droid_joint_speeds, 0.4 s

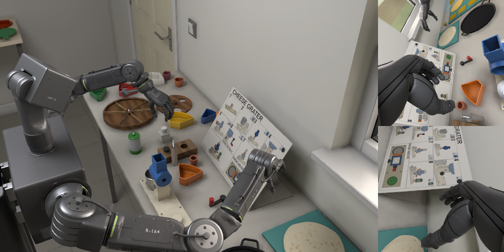R joints 69 29 -57 68 64 -58 -28, 702 -155 232, 30 -15 -94, 61 79 7, 72, tips 13 -3 105, 18 82 105, 3 81 105, -10 82 102, -24 82 89. L joints 53 70 -39 110 96 -69 -26, 491 275 291, 11 -1 -99, -53 84 -7, 40, tips 12 -14 104, 17 -66 105, 3 -67 105, -10 -68 102, -23 -70 92. Torso joints 829. Base. Camera 48 -899 1151, 35 73 -59, 90 -44 -2

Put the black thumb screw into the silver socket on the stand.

[0.00, 0.00, 0.00, 0.00, 0.00, 0.00, 0.00, 0.11, 0.000, 0.000, 0.000, 0.000, 0.000, 0.000, 0.000, 0.000, 0.000, 0.000, 0.000, 0.000, 0.000, 0.000, 0.000, -0.21, 0.05, -0.08, -0.23, -0.35, 0.32, 0.43, 0.45, 0.000, 0.000, 0.000, 0.000, 0.000, 0.000, 0.000, 0.000, 0.000, 0.000, 0.000, 0.000, 0.000, 0.000, 0.000, 0.000, 0.000, 0.000, 0.000]
